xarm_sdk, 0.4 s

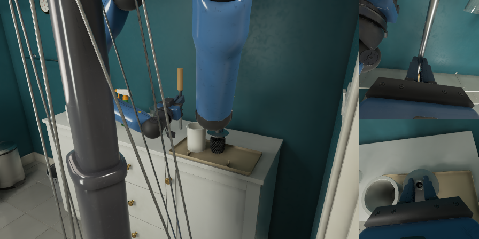R 489 271 123, 55 40 -74, 59 -81 0, 25. L 298 291 287, 82 54 17, -55 83 0, 12. Base. Camera -231 -589 604, 48 80 -37, 85 -52 -2
right.set_servo_cartesian([489.2, 271.5, 122.6, -179.8, -42.6, 35.7])
right.set_gripper_position(223)
left.set_servo_cartesian([297.8, 291.0, 287.5, 0.9, 80.0, 34.3])
left.set_gripper_position(108)
base.move(0.0, 0.0, 0.0)

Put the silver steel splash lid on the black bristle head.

right.set_servo_cartesian([489.5, 270.7, 122.3, -179.8, -42.6, 36.1])
right.set_gripper_position(337)
left.set_servo_cartesian([297.7, 290.9, 287.7, 0.9, 80.0, 34.3])
left.set_gripper_position(3)
base.move(0.0, 0.1, 0.0)
